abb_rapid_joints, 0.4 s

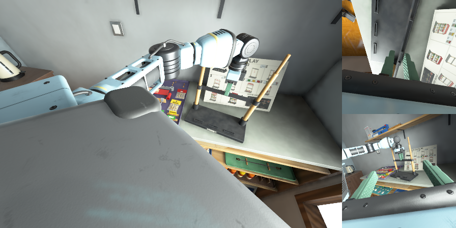R joints -4 46 29 109 146 -69 106, 362 -366 293, 40 90 18, 91 -40 -1, 101. L joints 101 27 -86 55 88 -92 -41, 618 260 204, 2 -3 -100, 93 38 1, 20. Torso joints 501. Base. Head 50 47. Camera 86 61 575, 43 52 -74, 77 -64 0
T_ROB_R: MoveAbsJ [-4.2,46.4,29.2,108.9,146.0,-68.9,106.0], vmax, fine, tool0;
T_ROB_R: g_MoveTo 101.0;
T_ROB_L: MoveAbsJ [101.4,27.4,-85.8,54.6,88.4,-91.7,-40.6], vmax, fine, tool0;
T_ROB_L: g_MoveTo 20.4;
Set_torso [501.5];
Set_base [0.0,0.0,0.0];
Set_head [50.1,47.4];

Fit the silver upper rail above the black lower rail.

T_ROB_R: MoveAbsJ [-4.2,46.5,29.4,109.1,146.0,-68.8,106.0], vmax, fine, tool0;
T_ROB_L: MoveAbsJ [104.4,34.9,-84.1,70.5,90.5,-95.5,-31.3], vmax, fine, tool0;
Set_base [0.1,0.1,0.0];
Set_head [49.9,47.4];
